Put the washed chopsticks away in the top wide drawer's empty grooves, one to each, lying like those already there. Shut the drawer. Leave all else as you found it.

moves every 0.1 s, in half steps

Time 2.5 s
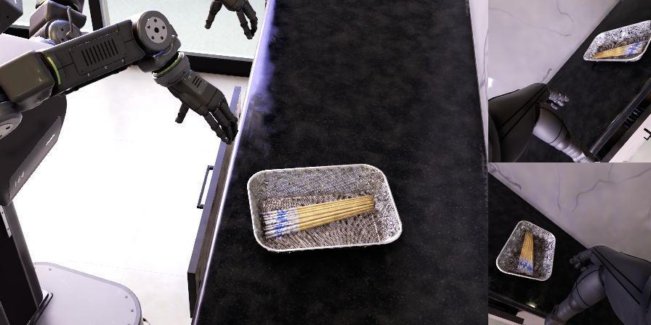C546 R486714484500600500595500467080t513490603i518589604m503590605r489590602l476588586e409665437 L494734583500600500406500533081t513510603i518411604m503410605r489410602l476412586e408698628

R499444498e501446502 L496444499e500446500
R497444497e501446502 L497442497e502446500
R496442499e502446500 L499442498e502446500
R496442499e502446500 L499444498e502446500
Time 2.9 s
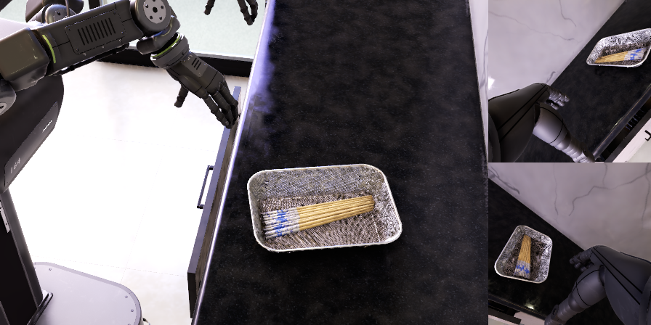C546 R486705483500600500594500467080t513490603i518589604m503590605r489590602l476588586e409655437 L494725583500600500406500533081t513510603i518411604m503410605r489410602l476412586e408689628

R496444499e502446500 L498444500e500446500
R496446499e502446500 L496446499e500446500
R496446499e501446502 L496444499e500446500
R498444500e501446502 L496444499e500446500
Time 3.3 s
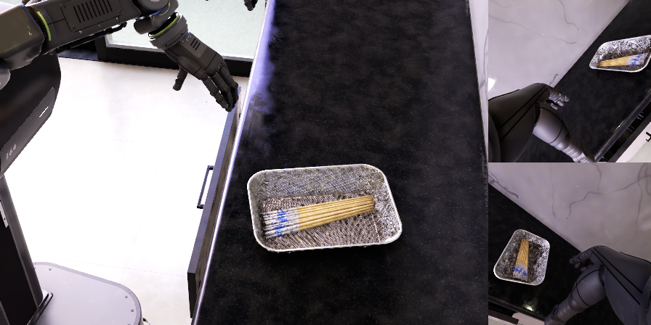C546 R486695484500600500595500467080t513490603i518589604m503590605r489590602l476588586e409646437 L494716583500600500406500533081t513510603i518411604m503410605r489410602l476412586e408680628

R499446498e501446502 L498444500e502448500
R497446497e502448500 L498444500e502448500
R497448497e502448500 L497446497e502448500
R496446499e502448500 L497446497e500448500
